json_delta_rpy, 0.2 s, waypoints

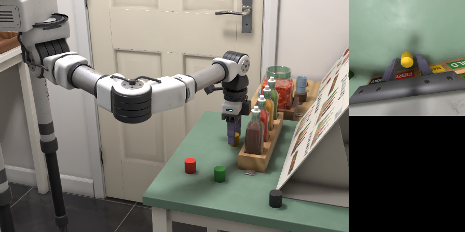R 749 98 29, 0 0 -100, 16 99 0, 50. Base. Camera 892 -1272 712, -21 89 -41, 98 22 -3

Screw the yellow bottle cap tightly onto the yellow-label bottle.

{"arm": {"position": {"x": -0.2, "y": 0.1, "z": -0.9}, "grip": 0.09}}
